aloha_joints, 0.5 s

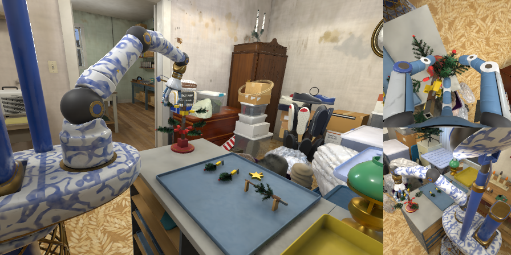R joints -32 44 -8 61 20 83 -16, 514 320 268, -23 17 -96, 78 63 -7, 56, tips 0 -35 146, 30 17 146, -32 19 146. Torso joints 578. Base. Camera 1 -619 456, 56 77 -29, 81 -58 5
[-0.565, 0.763, -0.133, 1.071, 0.354, 1.449, -0.276, 0.39, 0.000, -0.035, 0.146, 0.030, 0.017, 0.146, -0.032, 0.019, 0.146, 0.578, 0.000, 0.000, 0.000]

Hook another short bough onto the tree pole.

[-0.589, 0.773, -0.179, 1.091, 0.387, 1.431, -0.302, 0.29, 0.000, -0.028, 0.145, 0.024, 0.014, 0.145, -0.024, 0.012, 0.143, 0.578, 0.000, 0.000, 0.000]
